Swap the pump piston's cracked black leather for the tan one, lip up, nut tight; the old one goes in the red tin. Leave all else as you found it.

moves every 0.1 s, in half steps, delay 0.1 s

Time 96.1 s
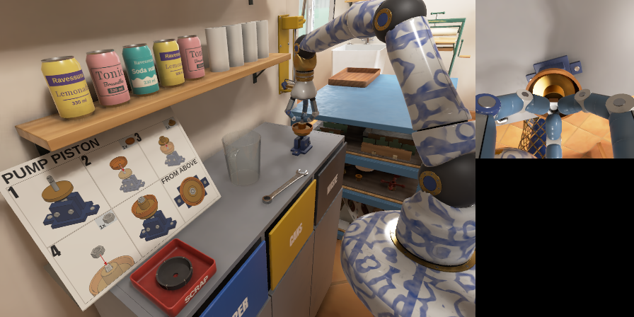C528 R552593484500600500600500504011t500485632i512506632m488506632e584509411

R500498503500610503500
R500498503500610503500t500508495
R498498501500594500500t500505497i492496494m509496494
R501498502500552500500t500501499i499499499m502499499
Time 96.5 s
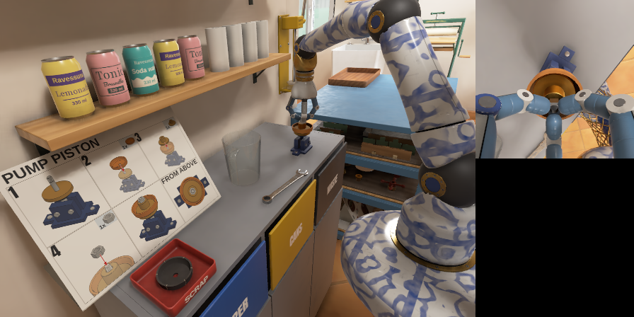C528 R552593483500600500573500431011t500486632i512506632m488506632e580509409

R501498502500516500500t500499500i501500500m499500500
R501498502500502500500t500498500i502500500
Rt500497500i503501500m498501499
Rt500496500i503502500m498501499
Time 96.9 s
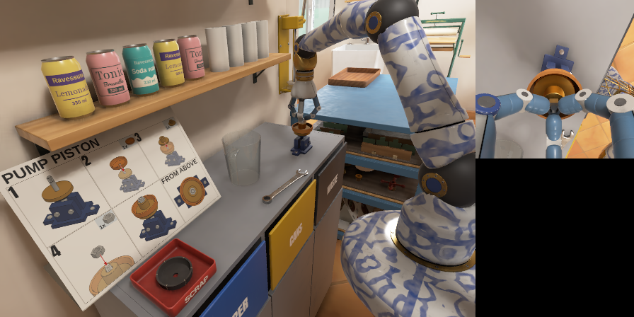C528 R552592484500600500562500421014t500484632i513506632m487507632e579509409

Rt500494500i506504500m494504500
Rt500496501
R500500500500498500500t500497501
R500500500500468500500
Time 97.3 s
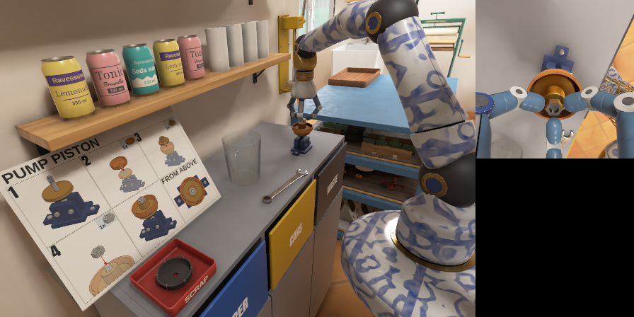C528 R552593484500600500562500422025t500479632i518510632m482510632e579509409

R500500500502424499500m500501500
R501500502500398497500e522500508
R501500502500390497500
R501500502500390497500
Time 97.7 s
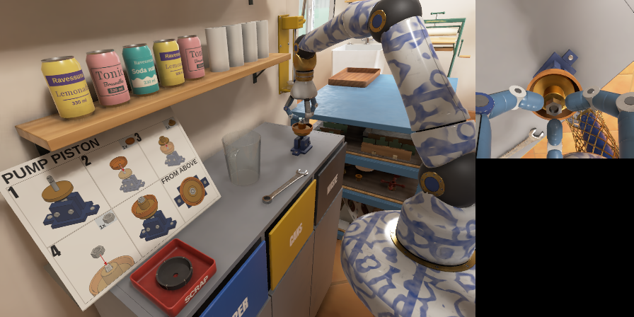C528 R552593484500600500594500466028t500478633i519510632m481511632e581509410

R500500500500390500500
R500500500500390500500
R501500502500390497500
R498500501500390497500e521506511
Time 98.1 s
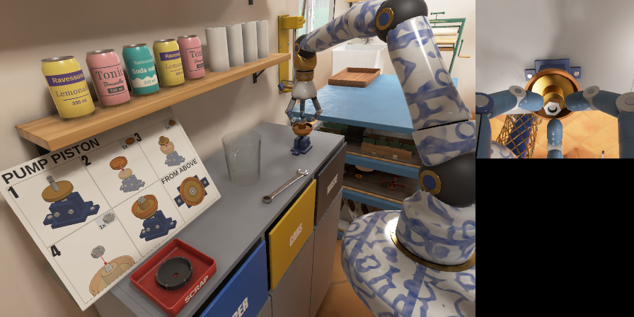C528 R552593484500600500590500544028t500478633i519510632m481511632e585509411

R498500501499390498500
R501500502499390498500
R500500500502390499500
R497500500502390499500
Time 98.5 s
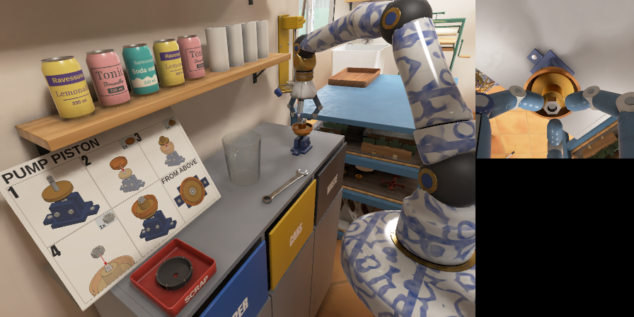C528 R552593484500600500530500595028t500478633i519510632m481511632e589511414

R498500501499390498500e521508514
R500500500499390498500
R500500500500390497500
R499500498500390497500
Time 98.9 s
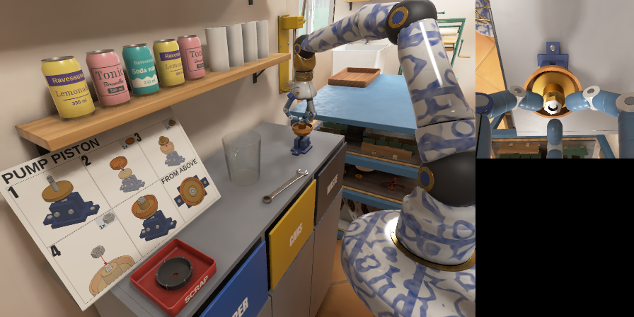C528 R552593484500600500453500588028t500478633i519510632m481511632e593512416

R499500498499390498500e523512513
R500500500499390498500
R502500499499390498500
R499502498500390497500
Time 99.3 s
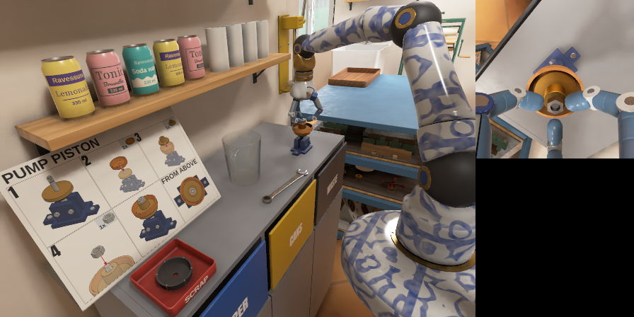C528 R552592484500600500404500527028t500478633i519510632m481511632e597514418

R499500498502390499500e524512514
R500500497500390500500
R502500499499390498500t500501500
R502500499500390497500t500505500i496498500m504498500
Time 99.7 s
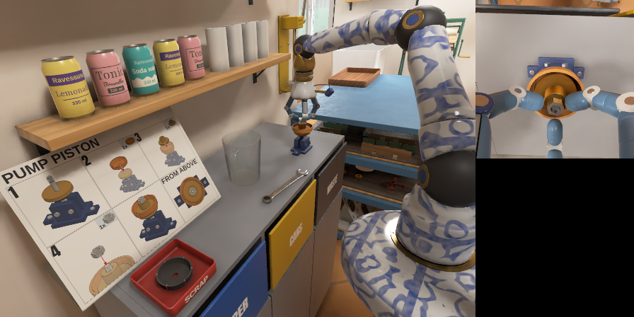C528 R552593484500600500414500449028t500478633i519510632m481511632e602516421

R502500499500390497500t500505500
R502500499499420498500t500505500m504498500
R500502500500464500500t500504500i496498500m504497500
Rt500503500i496498500m504497500e507506505
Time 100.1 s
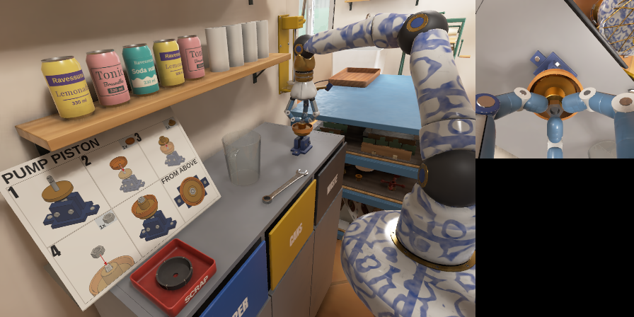C528 R552592484500600500463500407018t500484633i515509632m485509632e605519423

R499500498500502500500t500499500i499500500m501499500
R500500500500534500500t500506496i492496494m508495494
R500500500500576500500t500512491i484491487m516491486
R500498500501602502500t500517487i479488480m522488479
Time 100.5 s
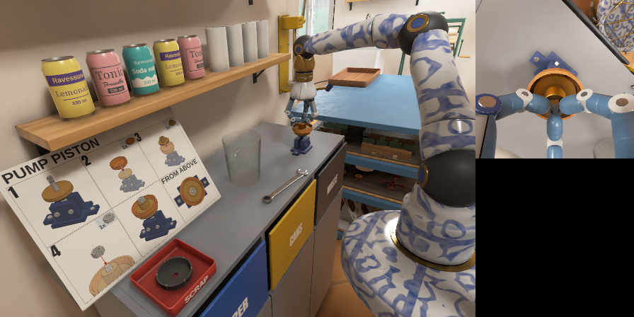C528 R552593484500600500449500414012t500486632i512507631m487507632e605519423

R498498501500610503500
R500498503500610503500t500515489i481488482m521489481
R500496503501610502500t500514490i481488483m520489482e481488489
R498496504501612502500t500513490i482488484m520490483
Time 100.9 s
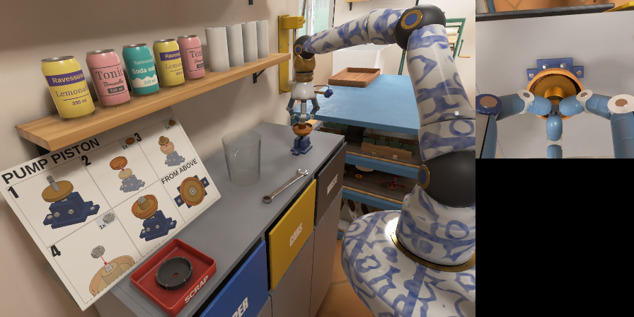C528 R552593483500600500403500476012t500487631i512508631m487507632e601516420

R498496504500612503500t500512491i483489485m519490484
R498496504500610503500i484490486m518491485
R499496506501610502500t500511492i485490487m517492486
R501496504501610502500i485491488m516493487
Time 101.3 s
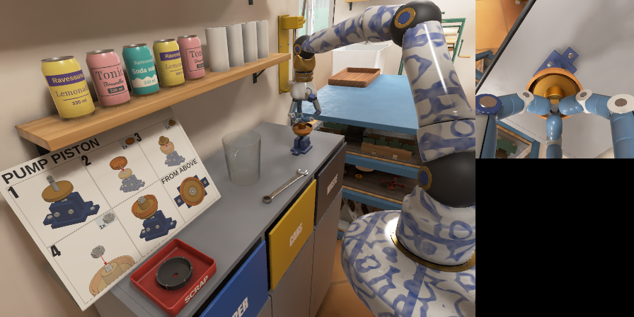C528 R552593483500600500416500554011t500486631i512507631m488506632e596513417

R501496504501610502500t500510493i486491488m515493488
R501498504500610503500i486492488e485496494
R501496504500610503500i487492489m514494489
R501496504500610503500t500510493
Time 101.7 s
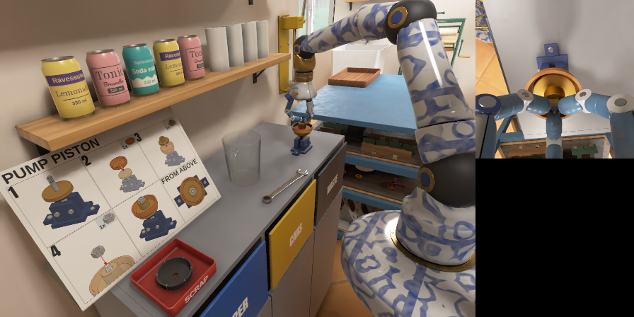C528 R552593484500600500480500598011t500486632i512507631m488506632e592511415

R501496504501610502500
R502498503501612502500i488493490m513495490
R502498503501612502500
R502498503498610501500t500510493
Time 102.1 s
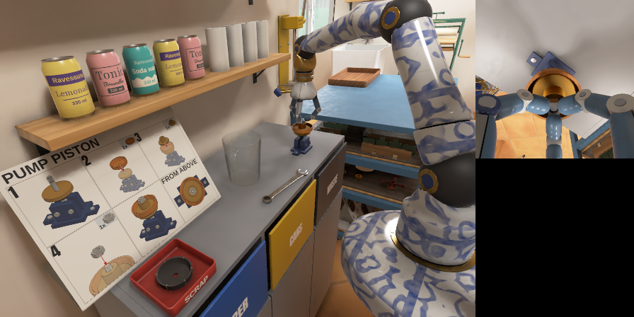C528 R552593484500600500557500582011t500485632i512506631m488506632e588510413

R501496502498610501500e486498496
R501496502501610502500
R501498502501610502500
R501498502500610503500
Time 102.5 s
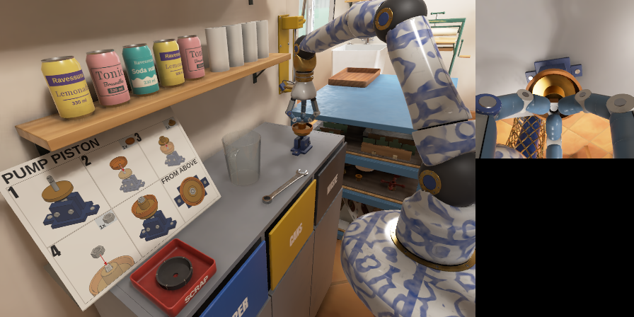C528 R552593484500600500599500516011t500486632i512506631m488506632e584509411

R501498502500610503500
R501498502500610500500
R501498502500610500500t500508494i490494492m512495491
R501496502500580500500t500504498i495497497m506498497
